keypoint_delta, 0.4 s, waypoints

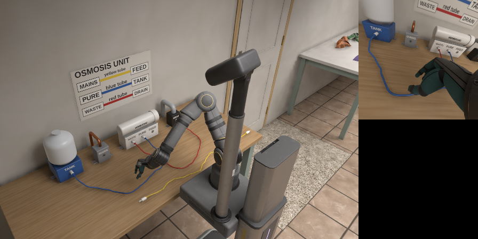R -191 986 969, -41 89 -21, -33 7 94, 15, tips 13 20 104, 13 59 106, 6 36 62. Base. Camera 1074, 1 56 83, 100 -2 0

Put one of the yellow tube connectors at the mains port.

R549527440532507489506502484t500500500i500500500m500500500 B500500500
